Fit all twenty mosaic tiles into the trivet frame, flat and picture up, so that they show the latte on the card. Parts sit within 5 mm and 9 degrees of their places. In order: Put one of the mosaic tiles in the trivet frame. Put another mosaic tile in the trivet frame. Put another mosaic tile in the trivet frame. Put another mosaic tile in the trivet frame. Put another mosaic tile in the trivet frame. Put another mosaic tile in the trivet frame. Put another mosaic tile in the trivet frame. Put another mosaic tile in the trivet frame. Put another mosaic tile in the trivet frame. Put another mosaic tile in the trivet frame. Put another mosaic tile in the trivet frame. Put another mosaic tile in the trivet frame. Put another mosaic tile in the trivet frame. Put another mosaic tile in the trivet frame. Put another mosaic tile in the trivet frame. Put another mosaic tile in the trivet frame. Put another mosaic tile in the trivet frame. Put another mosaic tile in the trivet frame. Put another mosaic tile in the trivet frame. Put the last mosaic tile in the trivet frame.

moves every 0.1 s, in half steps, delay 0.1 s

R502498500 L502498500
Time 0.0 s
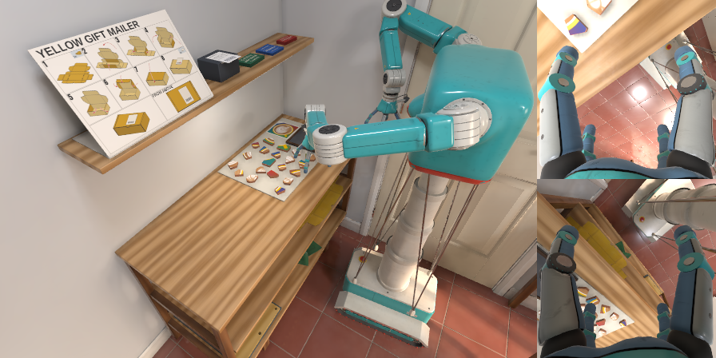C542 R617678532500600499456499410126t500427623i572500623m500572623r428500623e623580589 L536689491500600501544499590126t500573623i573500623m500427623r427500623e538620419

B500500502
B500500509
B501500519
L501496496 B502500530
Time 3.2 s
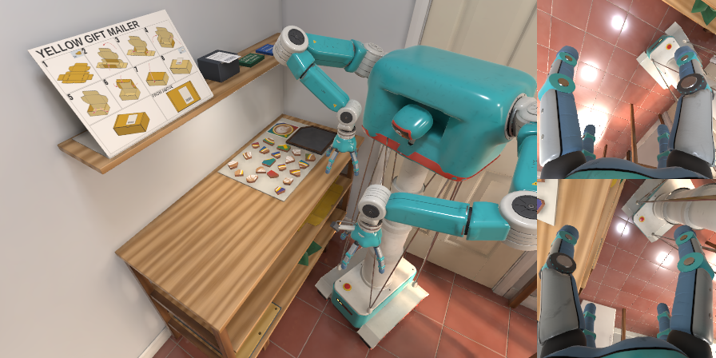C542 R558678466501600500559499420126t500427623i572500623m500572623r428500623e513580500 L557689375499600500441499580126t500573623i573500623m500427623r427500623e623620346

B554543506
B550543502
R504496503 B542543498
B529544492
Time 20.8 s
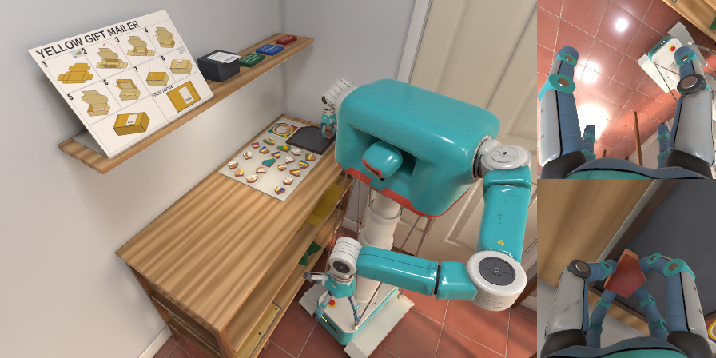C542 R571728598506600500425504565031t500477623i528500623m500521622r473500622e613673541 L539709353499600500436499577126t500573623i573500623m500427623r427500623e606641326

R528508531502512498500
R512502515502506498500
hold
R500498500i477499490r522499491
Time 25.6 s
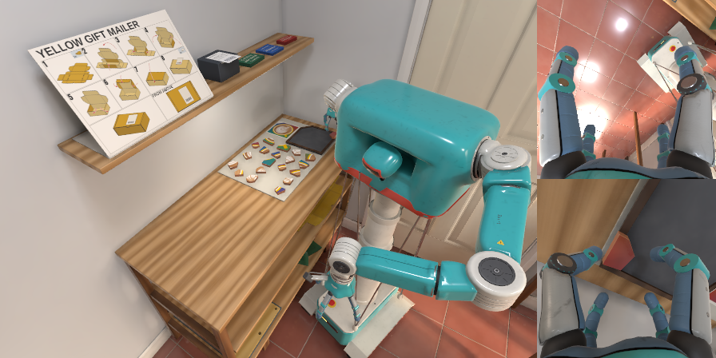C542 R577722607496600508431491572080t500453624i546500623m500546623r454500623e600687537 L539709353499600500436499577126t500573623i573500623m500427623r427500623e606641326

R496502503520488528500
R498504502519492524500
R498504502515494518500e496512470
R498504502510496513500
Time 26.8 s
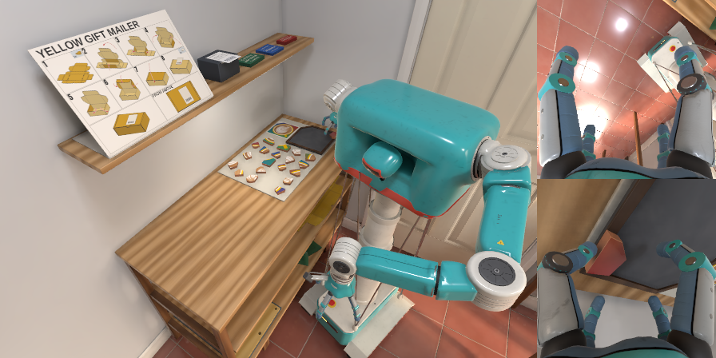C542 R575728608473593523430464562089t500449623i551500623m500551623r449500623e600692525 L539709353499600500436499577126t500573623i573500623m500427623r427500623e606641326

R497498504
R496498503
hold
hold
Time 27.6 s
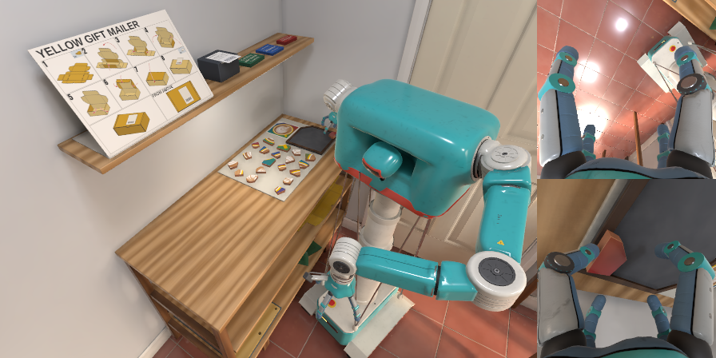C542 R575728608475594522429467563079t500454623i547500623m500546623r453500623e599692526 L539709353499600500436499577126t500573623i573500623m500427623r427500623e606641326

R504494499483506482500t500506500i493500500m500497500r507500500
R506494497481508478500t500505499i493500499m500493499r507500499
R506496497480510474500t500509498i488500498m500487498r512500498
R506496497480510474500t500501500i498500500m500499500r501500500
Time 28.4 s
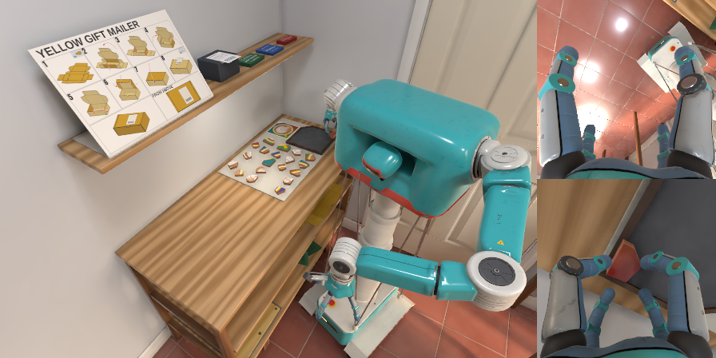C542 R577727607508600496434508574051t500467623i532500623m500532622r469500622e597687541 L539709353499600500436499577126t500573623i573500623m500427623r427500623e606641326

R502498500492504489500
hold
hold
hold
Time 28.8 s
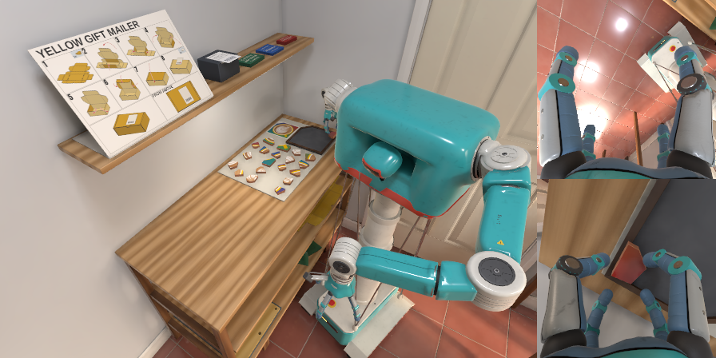C542 R578727607514599491436516575055t500466623i534500623m500534623r466500623e597684545 L539709353499600500436499577126t500573623i573500623m500427623r427500623e606641326

R498500500
R498502500500498502500
R496508501
R498514500500498502500
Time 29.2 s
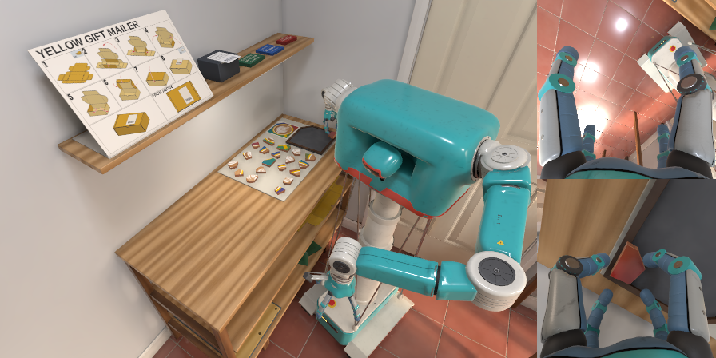C542 R577728607514599492435515575056t500466623i534500623m500534623r465500623e597685545 L539709353499600500436499577126t500573623i573500623m500427623r427500623e606641326

R500520500
R504524497
R504520497
R504512499
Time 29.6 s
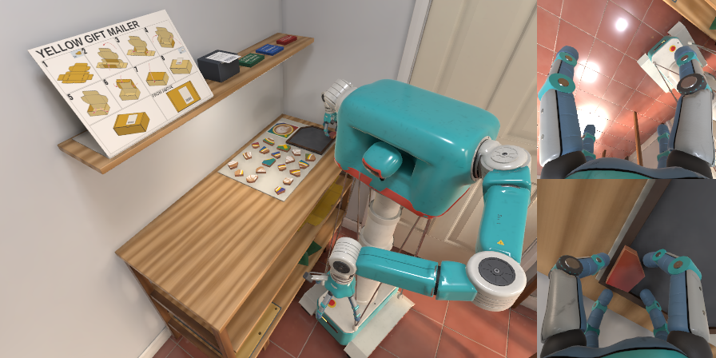C542 R577733606513599492435515574056t500466623i534500623m500534623r465500623e597686544 L539709353499600500436499577126t500573623i573500623m500427623r427500623e606641326

R502506500
hold
R500498500
Rt500504500i496500500m500496500r504500500
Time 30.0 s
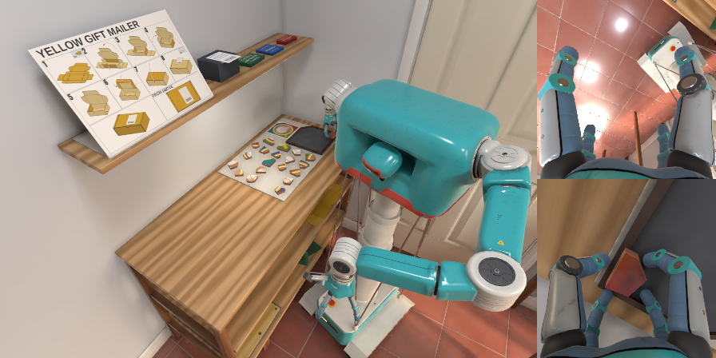C542 R578734606513599492435515574055t500466623i534500623m500534623r465500623e597686543 L539709353499600500436499577126t500573623i573500623m500427623r427500623e606641326

Rt500505500i495500500r505500500
Rt500505500i495500500m500496500
Rt500505500i495500500m500496500r505500500
Rt500505500i495500500m500496500r505500500
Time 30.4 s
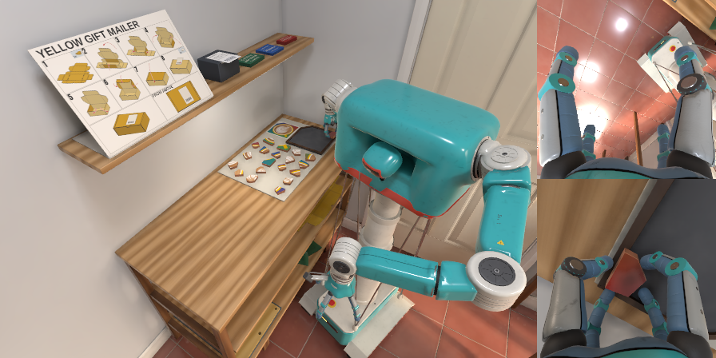C542 R578734606513599492435515574046t500471623i530500623m500531623r470500623e597686543 L539709353499600500436499577126t500573623i573500623m500427623r427500623e606641326

Rt500505500i499500500m500496500r499500500
Rt500505500m500496501r499500500
Rt500501500m500496501
Rm500495500
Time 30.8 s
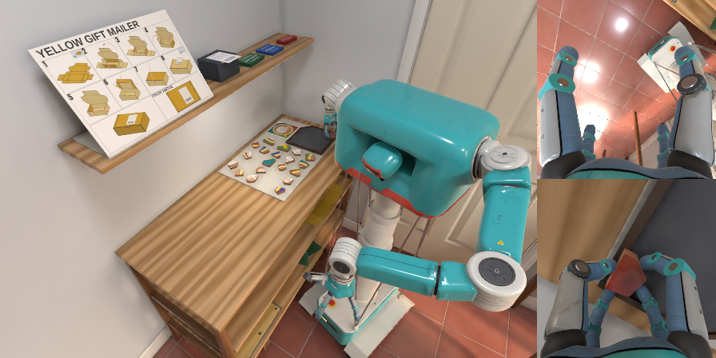C542 R578734606513599492435515574037t500476624i529500624m500526623r469500623e597686543 L539709353499600500436499577126t500573623i573500623m500427623r427500623e606641326

Rm500494500
Rt500502499i498500499m500498499r502500499
Rt500508497i489500496m500490496r511500497
Rt500514494i480500492m500482491r519500493
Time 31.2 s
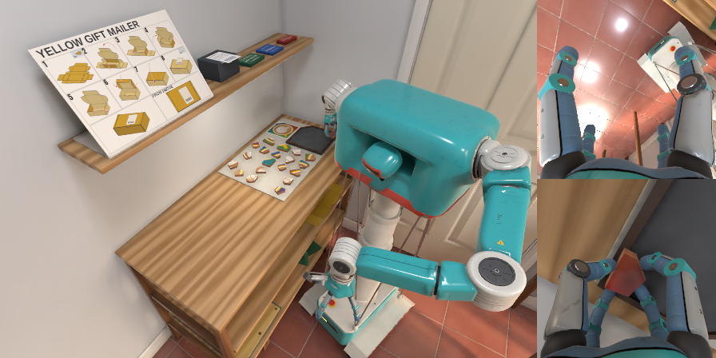C542 R578734606513599492435515574035t500475623i529500623m500523624r470500623e597686543 L539709353499600500436499577126t500573623i573500623m500427623r427500623e606641326

Rt500515494i479500492m500480491r520500493
R500494500t500513495i484500494m500485493r515500494
R500476500m500486494r515500495
R500460502
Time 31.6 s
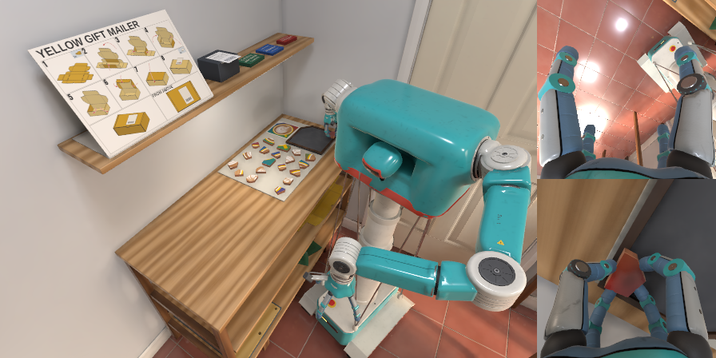C542 R578733606513599492435515574032t500476623i527500623m500522623r472500623e597686543 L539709353499600500436499577126t500573623i573500623m500427623r427500623e606641326

R501460504504500503500i484499494
R501470504511502507500
R503488506513504510500
R501502506515502510500
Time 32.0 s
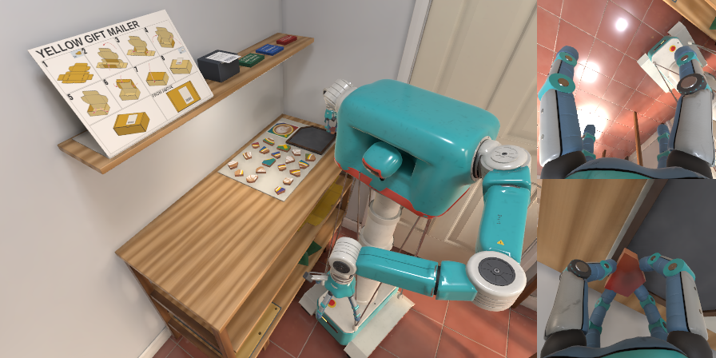C542 R578726607510599497435509576032t500476623i527500623m500522623r472500623e599685543 L539709353499600500436499577126t500573623i573500623m500427623r427500623e606641326

R501506504511502507500
Ri484499495r515499495
Ri484499495r515499495
Ri484498494r515499494
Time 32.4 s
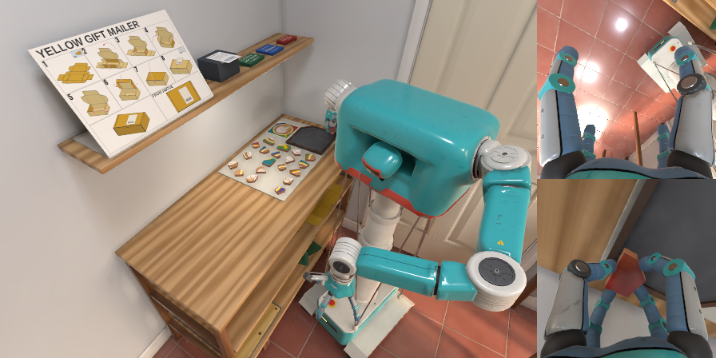C542 R578727608506600503436501577032t500476623i527500623m500522623r472500623e600686540 L539709353499600500436499577126t500573623i573500623m500427623r427500623e606641326

Ri484498494r515499495
R500502500i484498494r515498495
R500506500498500500500i484498494r515498495
R498510500i484498494r515498495
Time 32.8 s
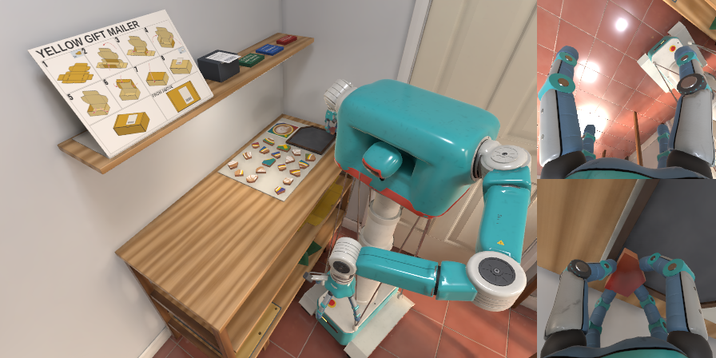C542 R578728608506600503436502577032t500476623i527500623m500522623r472500623e600686540 L539709353499600500436499577126t500573623i573500623m500427623r427500623e606641326

R498510500498500500500i484498494r515498495
R500510500i484498494r515498495
R500508500498500500500i484498494m501486494r515498495
R500510500i484498494m501486494r515498495
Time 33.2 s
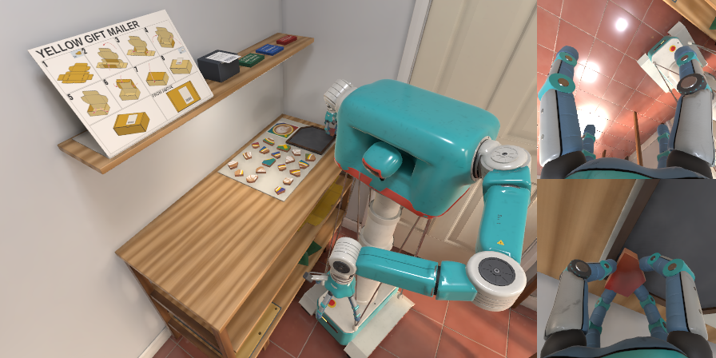C542 R577730608506600501436503577032t500476623i527500623m500522623r472500623e599686540 L539709353499600500436499577126t500573623i573500623m500427623r427500623e606641326

R498510500i484497494m501486494r515498495
R498508500i484497494m501486494r515498494
R500508500i484497494m501486494r515497494
R502510500i484497494m501486494r515497494
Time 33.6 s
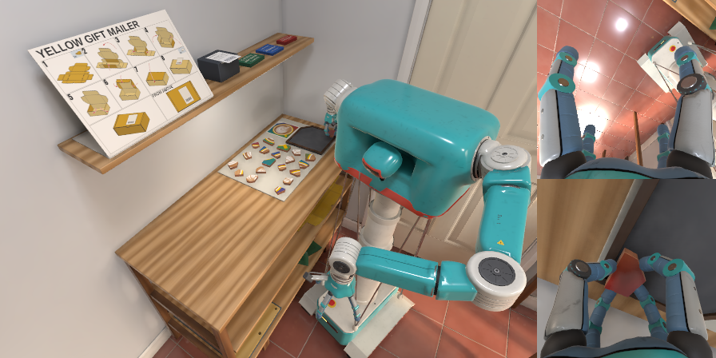C542 R577733608506600501436503577032t500476623i527500623m500522623r472500623e598687540 L539709353499600500436499577126t500573623i573500623m500427623r427500623e606641326

Ri484497494m501486494r515497495
R504502501t500512495i485497495m501488495r513497495
R504500501t500505498i493499498m500494498r506499498
Rt500499500i501500500m500501500r499500500
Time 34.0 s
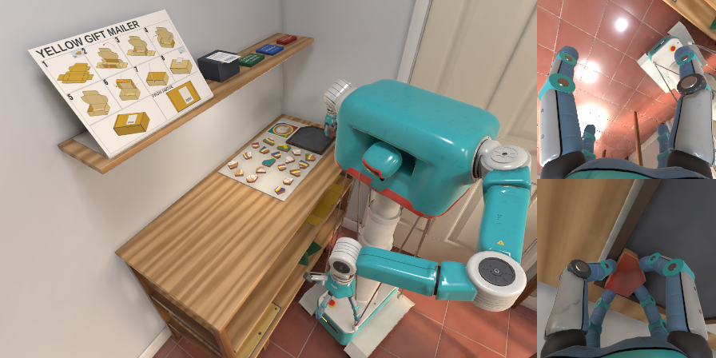C542 R578734608506600501436503577032t500476623i528500623m500522623r472500623e598687539 L539709353499600500436499577126t500573623i573500623m500427623r427500623e606641326

Rt500498500i502500500m500501500r499500500
Rt500497500i503500500m500502500r498500500
Rt500496500i503500500m500503500r496500500
Rt500491500i506500500m500509500r493500500
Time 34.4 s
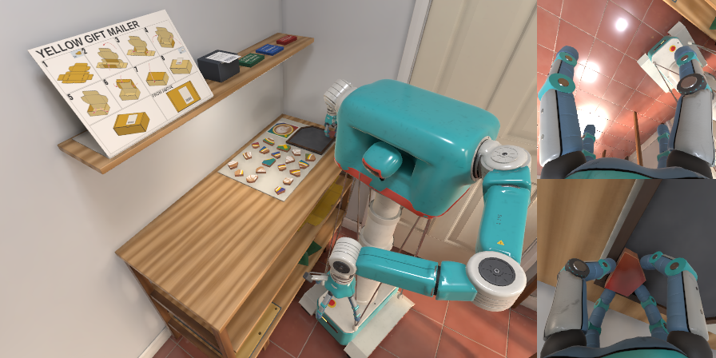C542 R578734608506600501436503577037t500474623i531500623m500524623r470500623e598687539 L539709353499600500436499577126t500573623i573500623m500427623r427500623e606641326

Rt500491500i504500500r496500500
Rt500492500i501500500r499500500
Rt500497500
Rt500501500
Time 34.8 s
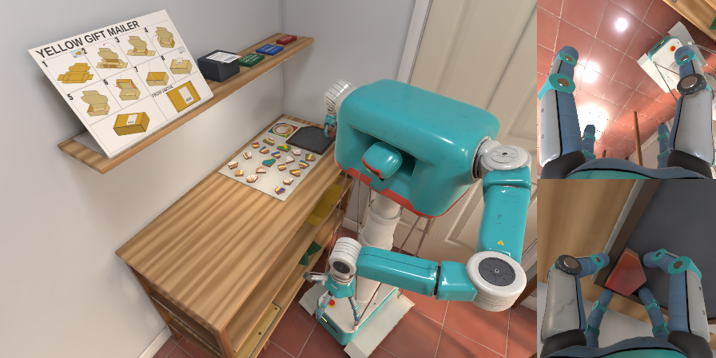C542 R578734608506600501436503577055t500464623i534500623m500532623r466500623e598687539 L539709353499600500436499577126t500573623i573500623m500427623r427500623e606641326

Rm500501500
Rt500502500r501500501
hold
hold
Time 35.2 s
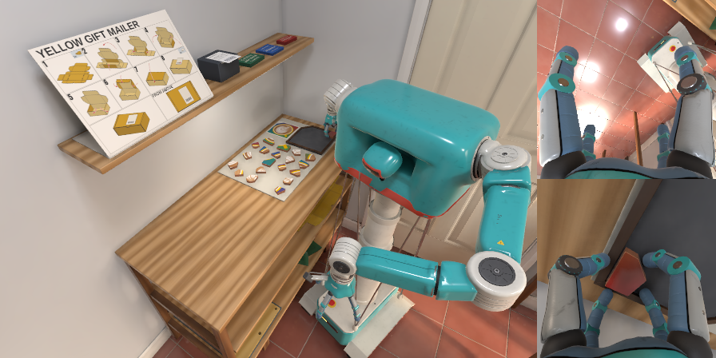C542 R578734608506600501436503577054t500466623i534500623m500533623r466500623e598687539 L539709353499600500436499577126t500573623i573500623m500427623r427500623e606641326

R500492500
R498482500
R492470499498498502500
R479464497498492502500i499500500m500499500r502500499
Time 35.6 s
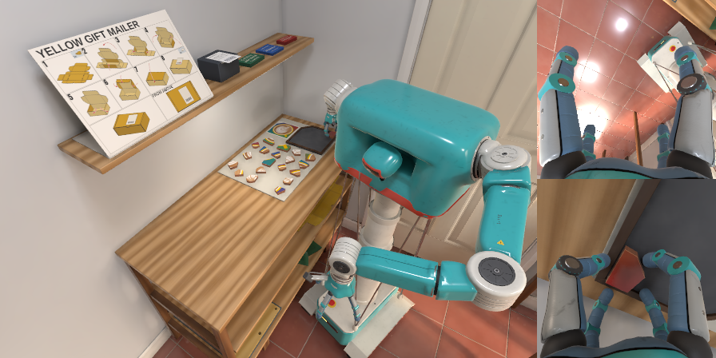C542 R577732608505600501436503577054t500466623i534500623m500533623r467500624e599687540 L539709353499600500436499577126t500573623i573500623m500427623r427500623e606641326

R453468492500484500500t500504499i493500498m500493498r508500498
R424476488498474500500t500502500i498500500m500498500r501500500
R397488485498464502500t500505499i491500498m500492498r508500498e477494527
R381494482498458502500t500500501i502500501m500502501r498500501e479486539
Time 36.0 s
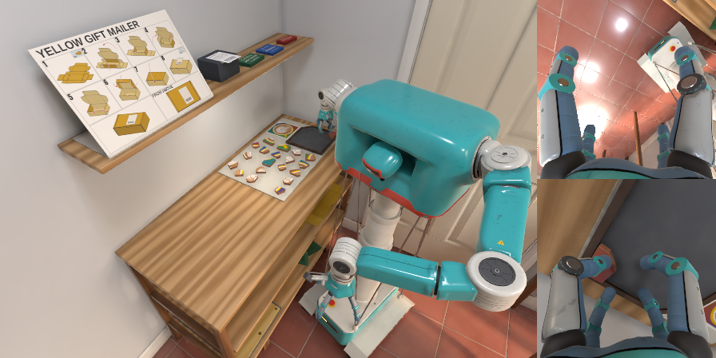C542 R565726606505600500425503566048t500469622i530500623m500530623r470500623e597686542 L539709353499600500436499577126t500573623i573500623m500427623r427500623e606641326

R374498480498456502500e468488545
R372498479498456502500i504500501e456488548
R370498479498456502500e448486549
R372498479498456502500
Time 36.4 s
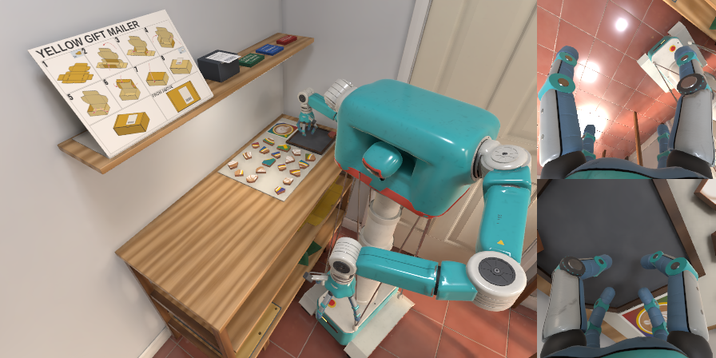C542 R537726601504600501408503538049t500469623i531500623m500531623r469500623e590684551 L539709353499600500436499577126t500573623i573500623m500427623r427500623e606641326

R374500478496454503500
R372498479499454504500
R372498479499456504500
R372498481498456502500
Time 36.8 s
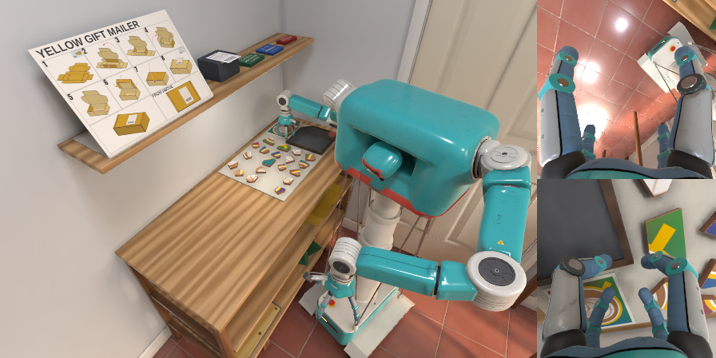C542 R509726597501600501400501505049t500469623i531500623m500531623r469500624e574682560 L539709353499600500436499577126t500573623i573500623m500427623r427500623e606641326

R372504481500456502500
R374508480501456504500
R386514481500460502500
R403518485500466502500
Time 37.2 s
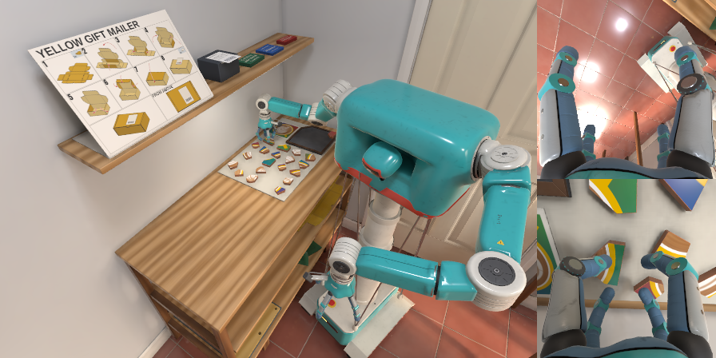C542 R482728592500600500404500473049t500469623i531500623m500531623r469500624e552679564 L539709353499600500436499577126t500573623i573500623m500427623r427500623e606641326

R434516491500476502500
R461512495500486502500
R483506496
R496500499
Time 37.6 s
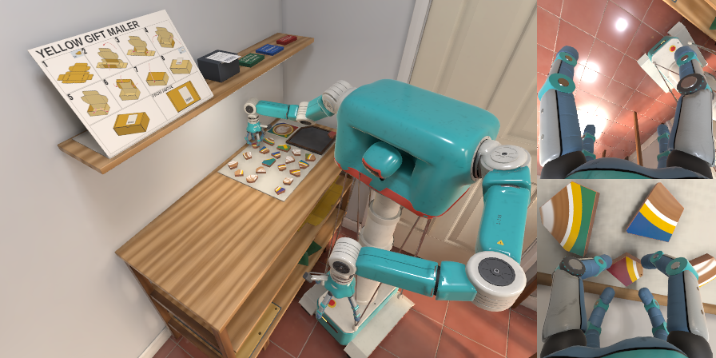C542 R469731590499600500409500458049t500469623i531500623m500531623r469500624e537677563 L539709353499600500436499577126t500573623i573500623m500427623r427500623e606641326

hold
hold
R502510502
R504520501500500502500
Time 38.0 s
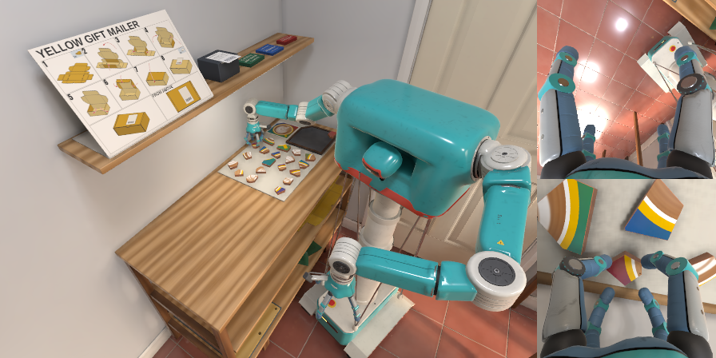C542 R469732590499600501409499458049t500469623i531500623m500531623r469500624e536677562 L539709353499600500436499577126t500573623i573500623m500427623r427500623e606641326

R502522502
R502518502t500505500i496500500m500495500r505500500
Ri495500500r506500500
R500502500t500506500i495500500m500495500r506500500
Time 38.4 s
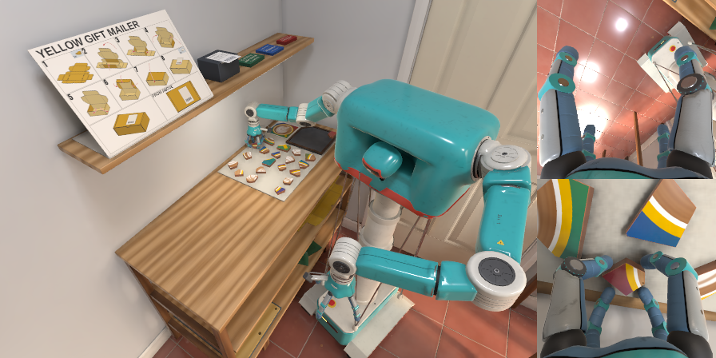C542 R469736590498600501409499458045t500471623i530500623m500529623r471500624e537678561 L539709353499600500436499577126t500573623i573500623m500427623r427500623e606641326

Rt500506500i495500500m500494500r506500500
Rt500506500i495500500m500495500r506500500
Rt500500499i495500500m500499500r506500500
Rt500505498i494500498m500493497r507500497
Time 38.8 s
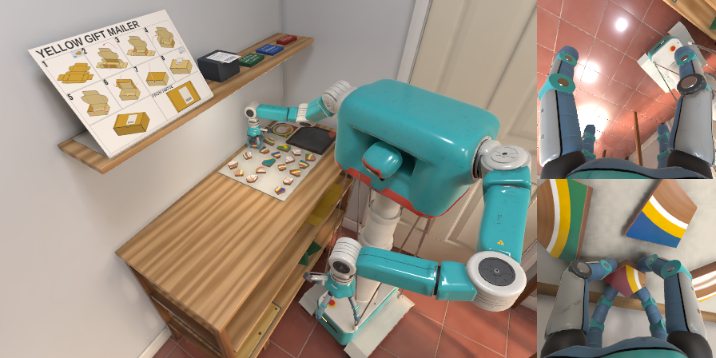C542 R469737590498600501409499458037t500476624i526500624m500526624r476500624e536678561 L539709353499600500436499577126t500573623i573500623m500427623r427500623e606641326

Rt500512495i485500494m500484493r515500493
Rt500517493i478500489m500476489r523500488
Rt500517492i477500488m500476488r523500487
R502494500r523500488
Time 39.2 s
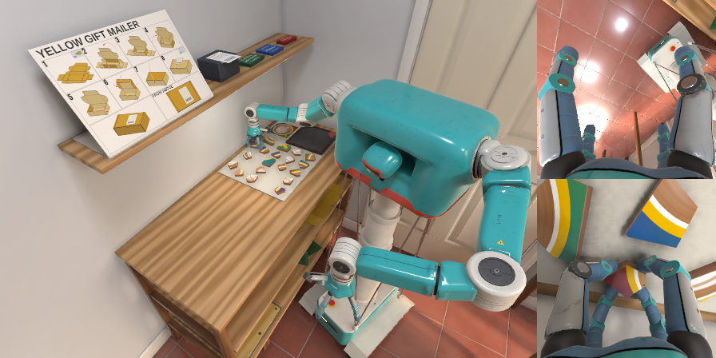C542 R469737590498600501409499458034t500477623i524500623m500524623r478500623e536678561 L539709353499600500436499577126t500573623i573500623m500427623r427500623e606641326

R502486500i478500489
R502476502
R508464503498502500500
R521456505498504498500
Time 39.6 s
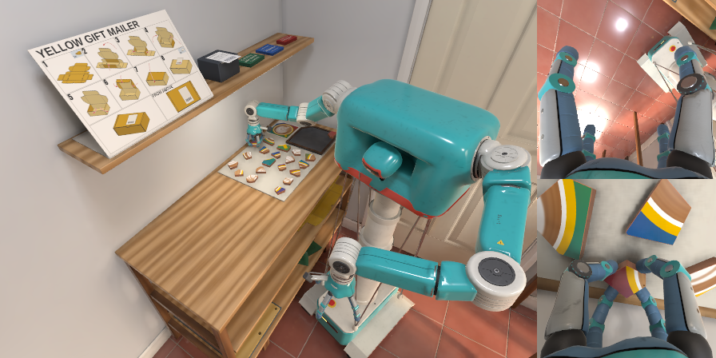C542 R469733590498600501409499458034t500477623i524500623m500524623r478500623e537678562 L539709353499600500436499577126t500573623i573500623m500427623r427500623e606641326

R546460512497512496500e538500511
R571470517497520496500e558508508
R596484524497526496500
R613492527497530494500
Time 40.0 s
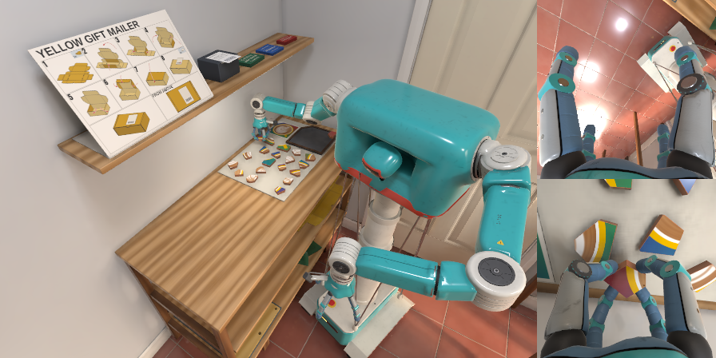C542 R481726593500600499405500468034t500477623i524500623m500524623r478500623e545677564 L539709353499600500436499577126t500573623i573500623m500427623r427500623e606641326

R619498529497534492500
R619498529497534490500e587494503
R619498529497532490500e588482507
R621498530497532490500
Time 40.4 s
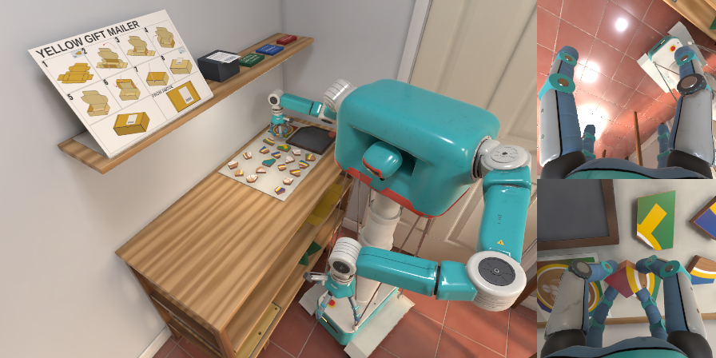C542 R506726599505600496400505492034t500477623i524500623m500524623r478500623e564678565 L539709353499600500436499577126t500573623i573500623m500427623r427500623e606641326

R621498530496534488500
R619498529496534488500
R619498529498532488500
R619500529500532488500
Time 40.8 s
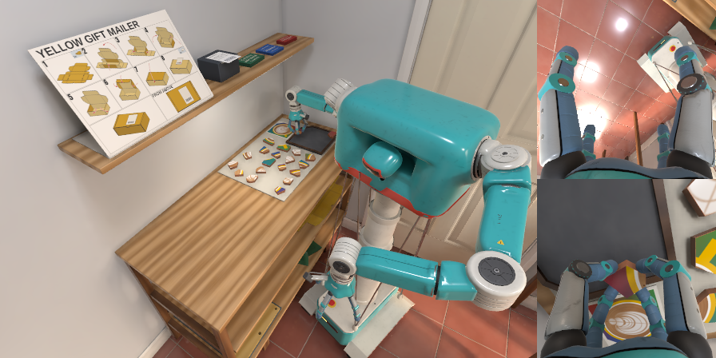C542 R532726605512599492402513517034t500477623i524500623m500524623r478500623e581675564 L539709353499600500436499577126t500573623i573500623m500427623r427500623e606641326

R619502529501532490500
R617504529501532490500
R606508526503528492500
R589510520503524492500e526502482
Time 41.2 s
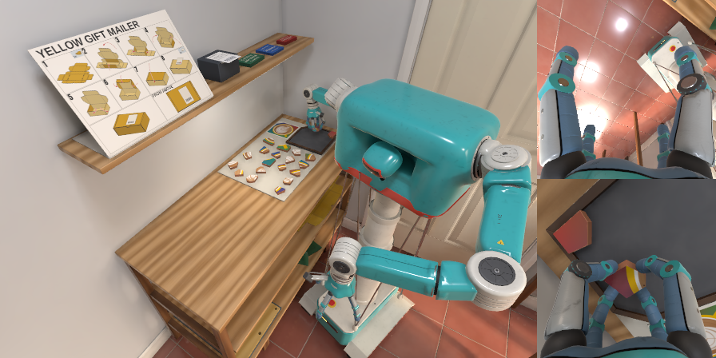C542 R555727611516598489409519537034t500477623i524500623m500524623r478500623e593671561 L539709353499600500436499577126t500573623i573500623m500427623r427500623e606641326

R564510514501516494500e510510487
R538508509499510496500
R517502506
hold
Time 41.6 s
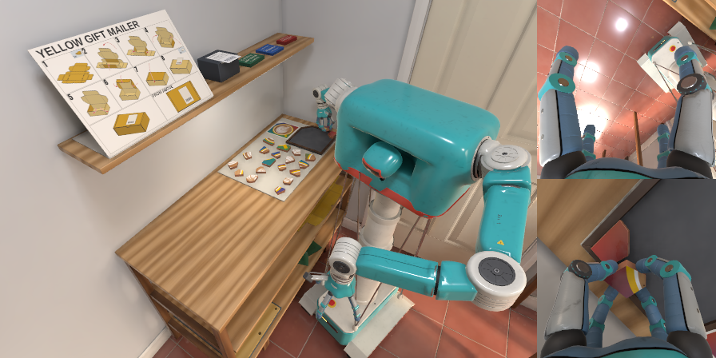C542 R570729614519597487416523549034t500477623i524500623m500524623r478500623e597672559 L539709353499600500436499577126t500573623i573500623m500427623r427500623e606641326

R500498500
hold
hold
hold
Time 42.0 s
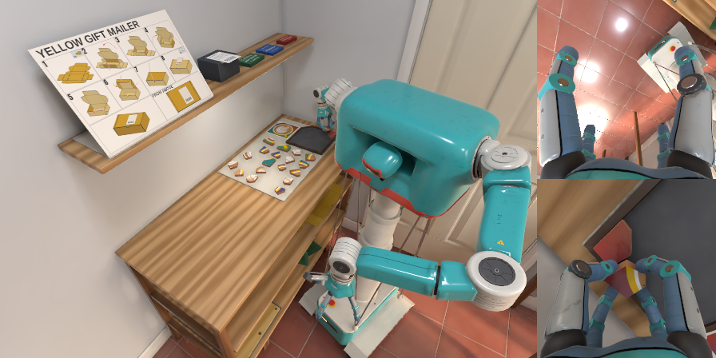C542 R570729614519597487416523549034t500477623i524500623m500524623r478500623e597671559 L539709353499600500436499577126t500573623i573500623m500427623r427500623e606641326

R500498498500502502500
R498498498499502506500
R496498501497502508500
R498498500497502508500
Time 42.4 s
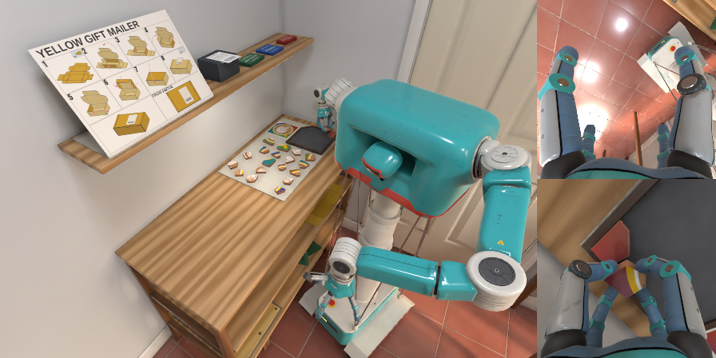C542 R570729614516598487416521550034t500477623i524500623m500524623r478500623e597672559 L539709353499600500436499577126t500573623i573500623m500427623r427500623e606641326

R498500500497502506500
R500506500
R498508500
R500510500
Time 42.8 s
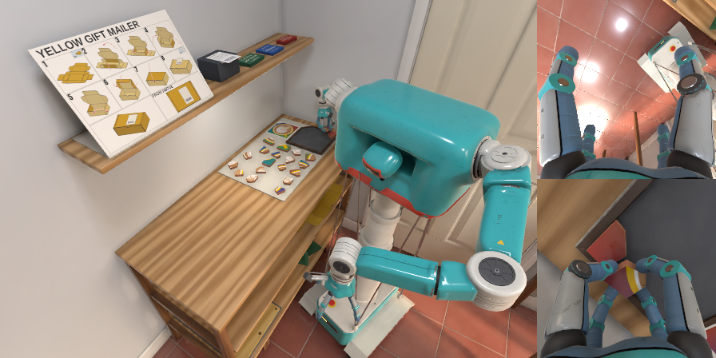C542 R570730614513598485416519550034t500477623i524500623m500524623r478500623e597672559 L539709353499600500436499577126t500573623i573500623m500427623r427500623e606641326

R500510500
R502510500
R502508500
R504504499
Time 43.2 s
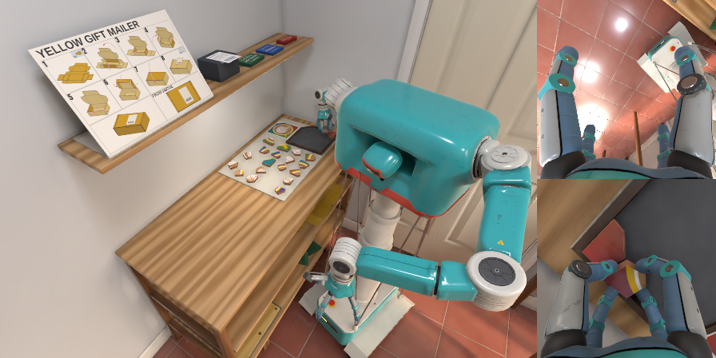C542 R569733614513598485416519550034t500477623i524500623m500524623r478500623e596673558 L539709353499600500436499577126t500573623i573500623m500427623r427500623e606641326

R506502499t500513495i482501492m500481492r519501491
Rt500505498i493500497m500492497r508500497
Rt500499500i501500500m500501500r499500500
Rt500498500i502500500m500502500r498500500
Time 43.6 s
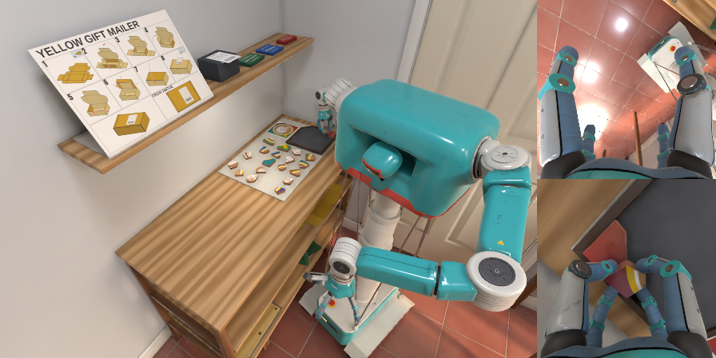C542 R570733614513598485416519551035t500477623i525500623m500525623r477500623e596673558 L539709353499600500436499577126t500573623i573500623m500427623r427500623e606641326

Rt500497500i503500500m500503500r497500500
Rt500496500i503500500m500503500r496500500
Rt500494500i505500500m500505500r492500500
R500498500i503500500m500503500r492500500
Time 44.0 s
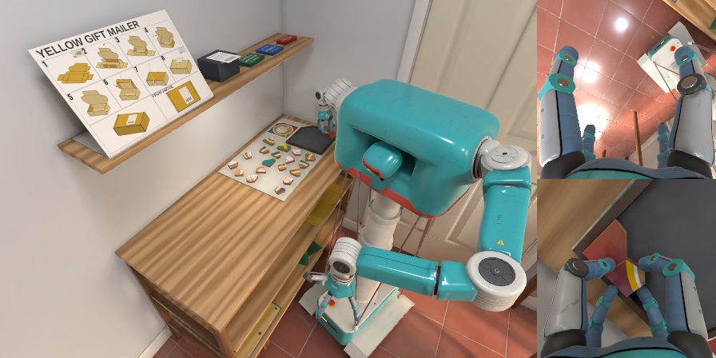C542 R570733614513598485416519551043t500473623i528500623m500529623r474500623e597673558 L539709353499600500436499577126t500573623i573500623m500427623r427500623e606641326

Ri502500500r492500500
Rr494500500
hold
R500498500r500500501
